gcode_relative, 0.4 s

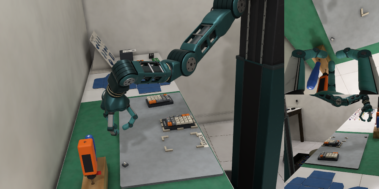R 641 107 163, 0 0 -100, -34 94 0, 25, tips 0 -21 137, 18 10 136, -18 10 137. Base. Camera 869 943 663, -34 -86 -39, -91 40 -9

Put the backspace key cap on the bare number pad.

G91 G1 X-0.3 Y0.1 Z-32.9 A0.0 B0.0 C0.0 S24.9
